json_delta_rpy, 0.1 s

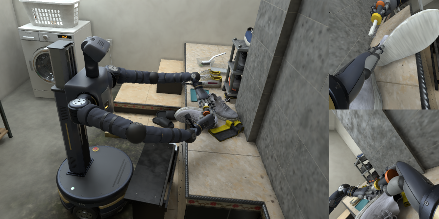R 698 29 834, -5 100 -6, 93 7 37, 14, tips 10 31 124, 23 57 124, 9 64 125, -10 43 56, -22 42 50. L 678 244 716, 11 -16 -98, -54 82 -19, 29, tips 56 -104 74, 27 -143 97, 4 -153 102, -18 -145 97, -40 -123 85. Base. Camera 588 -1182 1564, -9 85 -53, 99 14 6

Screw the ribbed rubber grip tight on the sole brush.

{"right": {"position": {"x": -0.1, "y": 0.2, "z": -2.0}, "rotation": {"roll": -0.1, "pitch": 3.2, "yaw": 0.5}, "grip": 0.00}, "left": {"grip": 0.15}}
